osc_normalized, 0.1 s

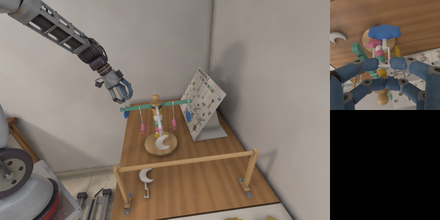R 773 50 1027, 30 -32 -90, 84 54 8, 13, tips 18 -15 131, 18 14 131, -18 6 130, -18 -6 130. Base. Camera 364 -535 1382, 63 56 -53, 63 -78 -8

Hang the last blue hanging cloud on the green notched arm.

[-0.019, -0.017, -0.010, -0.047, 0.001, 0.066, 1.00, 0.000, 0.000, 0.000, 0.000, 0.000, 0.000, 0.000, 0.000, 0.000, 0.000, 0.000, 0.000, 0.000, 0.000, 0.000]
